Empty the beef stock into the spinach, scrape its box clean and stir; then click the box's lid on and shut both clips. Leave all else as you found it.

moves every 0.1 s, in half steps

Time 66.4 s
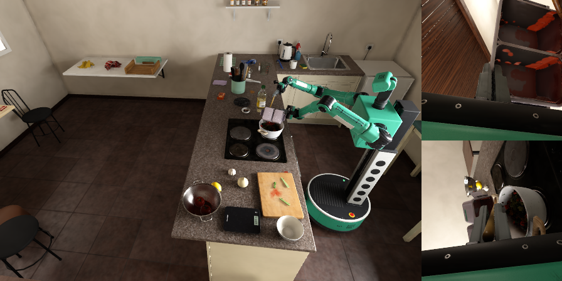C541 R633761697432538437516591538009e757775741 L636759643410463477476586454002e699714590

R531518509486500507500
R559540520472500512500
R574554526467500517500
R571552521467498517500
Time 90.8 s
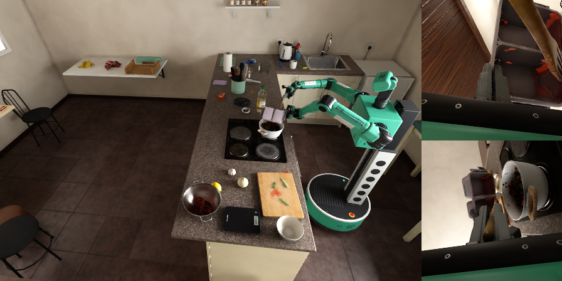C541 R653766696430522432509597523009e782761753 L636759643410463477476586454002e699714590

R462512565474500512500
R463512561474500514500
R465510553474502512500
R468506513484502508500
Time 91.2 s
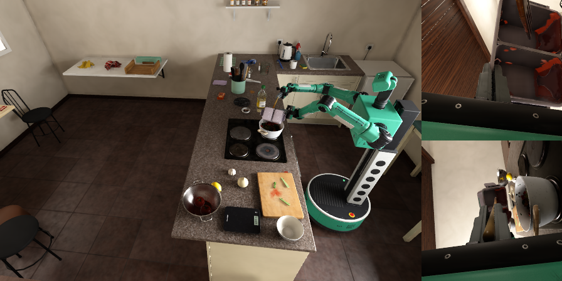C541 R644769708428504430501600505009e778774750 L636759643410463477476586454002e699714590

R471500466
R473496440
R476494437
R476496439
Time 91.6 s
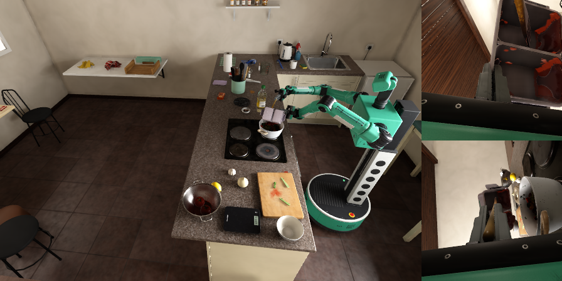C541 R639769697428503430500600504009e771776747 L636759642410463477476586454002e699714590

R476494445
R482480455509500496500
R490464467519500490500
R492450471523500489500
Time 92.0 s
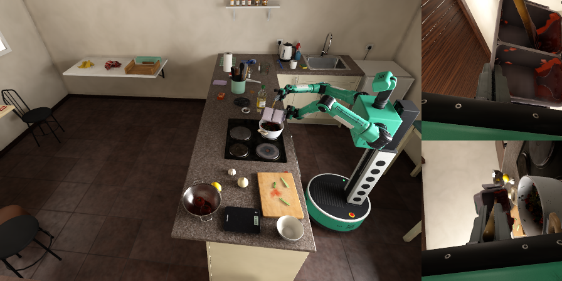C541 R635765689429513431505599514009e766769746 L636759642411462476476585453002e699714590

R492454473523500489500
R496468485519500490500
R502484499516502492500
R507490506516502494500e496458501
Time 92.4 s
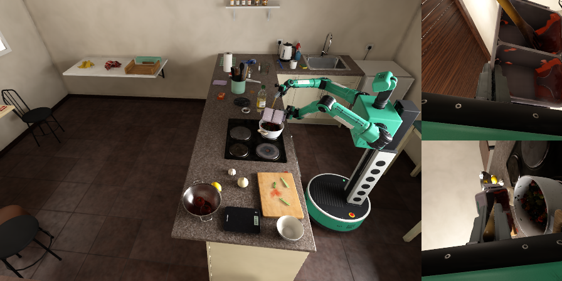C541 R634759688430526434510596526009e763756747 L636760642410464476478586454002e698714590

R508490508518502492500
R508488510524500487500
R509490513526500488500
R513512522
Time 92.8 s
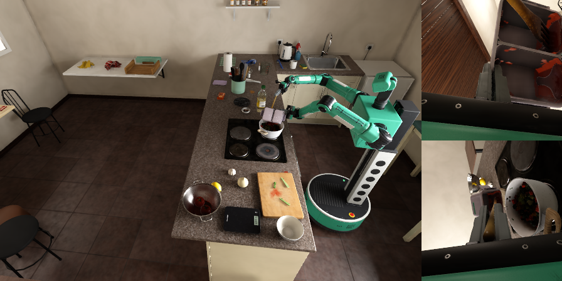C541 R636756691431538438516591538009e764747747 L636759642410464476478586454002e699714589

R518536529504500499500
R515534524498500500500
hold
R501498496502500500500
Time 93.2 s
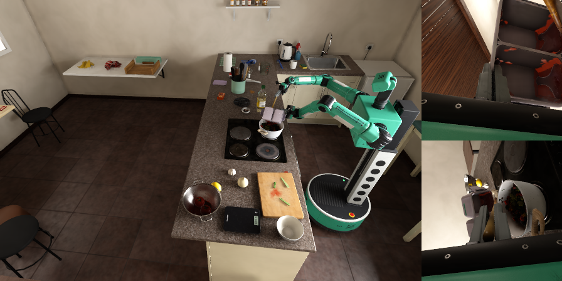C541 R638761696432537437516591537009e767750749 L636759643410462477476586454002e699714590

hold
hold
hold
R516508518486500507500
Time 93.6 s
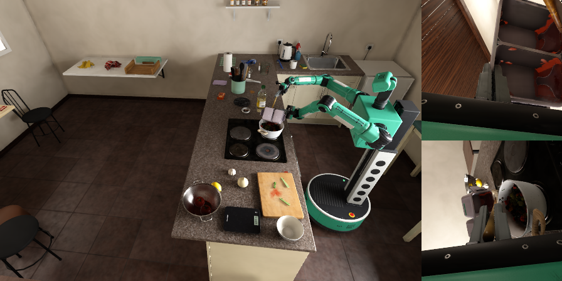C541 R638761695431536437515592537009e767750749 L636759643410463477476586454002e699714590

R528518536474500512500
R534526547468500515500
R533524543468498515500
R529526534469498517500
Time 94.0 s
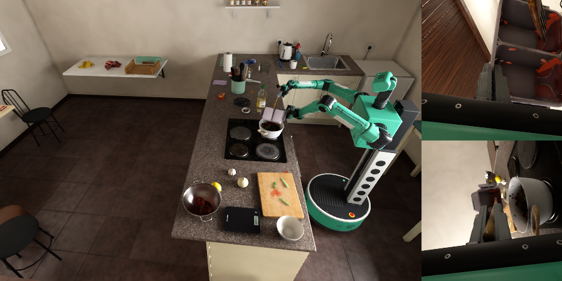C541 R644766705429514431505599515009e776763751 L636759643410463477476586454002e699714590

R523524522472500516500
R506514491481500510500
R489502458
R481496436
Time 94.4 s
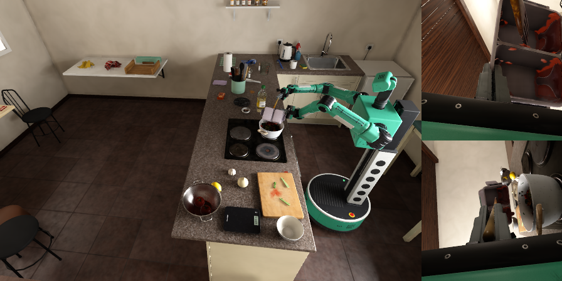C541 R644770702428502430499600504009e778773750 L636759643410463477476586454002e699714589

R481498434
R482498436
R484494439
R487478452510496494500
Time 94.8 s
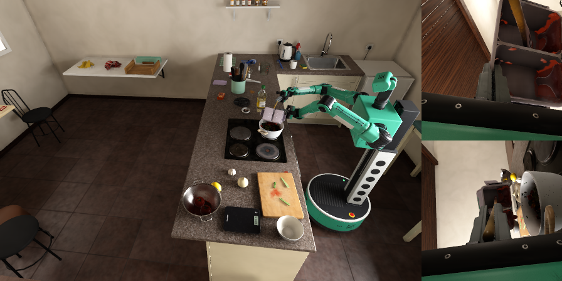C541 R640770690427504432500600505009e772773748 L636759642411462476477585454002e699714590

R492464463519496490500
R495452470523496489500
R495454470523496489500
R498466483519496488500
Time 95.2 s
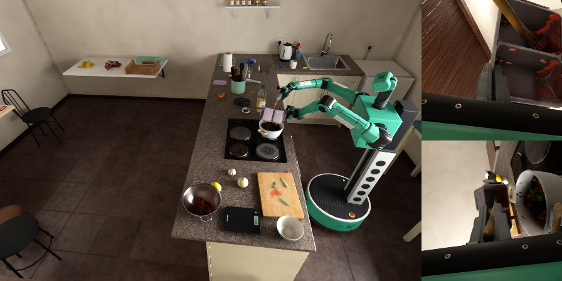C541 R638760685428521434508597522009e768756749 L636759642411462475478585453002e699714590

R503480495517496490500
R509490504516498492500
R511490507519498490500e497456497
R513488507524496487500e495446495
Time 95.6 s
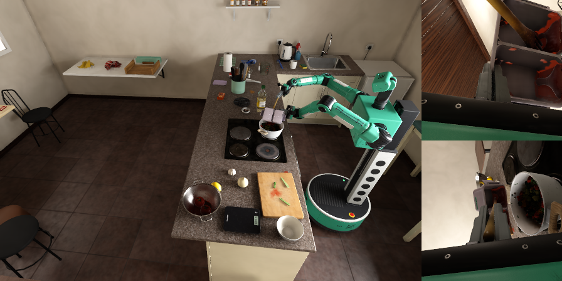C541 R639757687429530436513594531009e768748749 L637760643410464476478586454002e699714590

R514488510526496486500
R518512521517498490500
R518536535500496498500
R514544551486496505500
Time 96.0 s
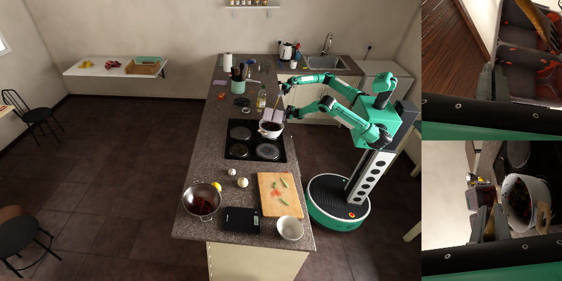C541 R642760693431535437514593535009e770745750 L636759642410463476477586454002e699714589

R508536560477498511500
R502524558470500513500
R503524554468500515500
R501524548469500517500
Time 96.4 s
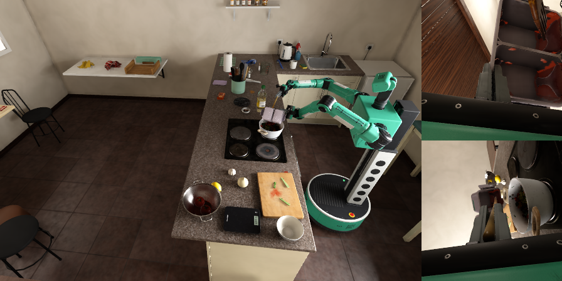C541 R642766704429518431507598518009e775759751 L636759643410463477476586454002e699714589

R496524540470500515500
R485516504479500509500
R473504467
R468496443
